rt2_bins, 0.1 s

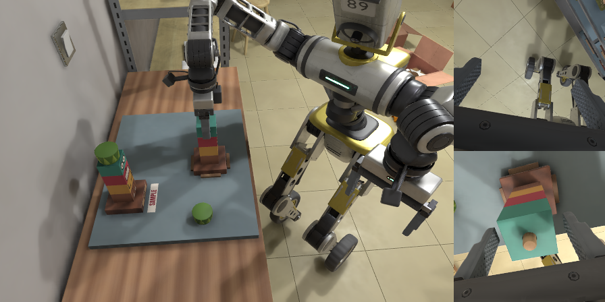R 439 -175 180, 0 0 -100, -62 -78 0, 78. L 385 285 230, 0 0 -100, 0 -100 0, 110. Camera 812 348 742, -45 -53 -73, -75 66 -2

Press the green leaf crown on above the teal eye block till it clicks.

0 128 128 128 128 128 128 74 128 128 128 128 128 128 0
